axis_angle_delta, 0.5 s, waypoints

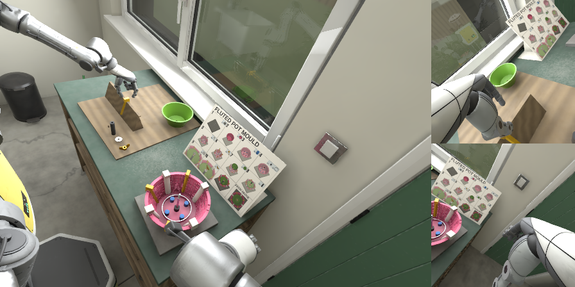R 449 -462 333, 0 0 -100, 100 0 0, 104, tips 9 -10 133, 25 112 135, 6 113 135, -11 113 131. L 594 400 170, -3 -5 -100, -94 35 1, 22, tips 14 -24 134, 17 -77 135, 7 -47 80, -11 -44 71. Base. Camera 237 -513 867, 55 46 -70, 77 -60 22

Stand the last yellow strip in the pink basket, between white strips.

right position: 0.0 0.0 0.0; middle: 0.0 0.0 0.0
left position: 1.1 4.6 -2.2; rotation: 0.12 -0.04 0.99 24.0; thumb: 0.0 -0.1 0.0; index: -0.1 0.1 0.0; middle: 0.0 0.0 0.0; ring: 0.0 0.0 0.0
